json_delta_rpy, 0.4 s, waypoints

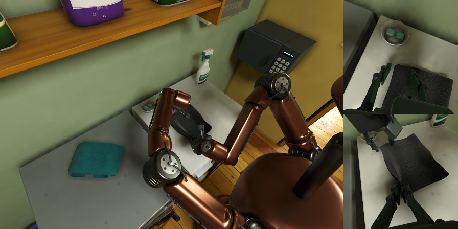R 569 64 35, 60 -25 -76, -21 -97 15, 6. L 788 58 27, 44 -6 -90, 3 -100 8, 63. Camera 330 475 842, 42 -43 -80, -65 -76 7

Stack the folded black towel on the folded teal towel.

{"right": {"position": {"x": 0.2, "y": 0.1, "z": -0.3}, "rotation": {"roll": 0.1, "pitch": 0.1, "yaw": 0.0}, "grip": 0.03}, "left": {"position": {"x": 0.1, "y": -5.3, "z": -1.1}, "rotation": {"roll": -2.0, "pitch": 0.0, "yaw": 0.1}, "grip": 0.40}}
